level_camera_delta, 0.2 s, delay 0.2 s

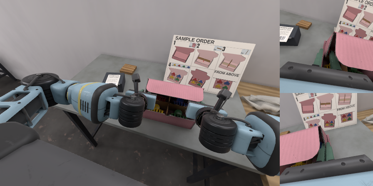R 244 366 298, 27 48 84, 95 0 -30, 3. L 27 368 360, 25 49 83, 96 -1 -28, 22. Base. Head 19 46. Camera 1338, 0 72 70, 100 0 0

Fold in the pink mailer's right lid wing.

R500503501499500499502 L498500494500500500500 B500500500
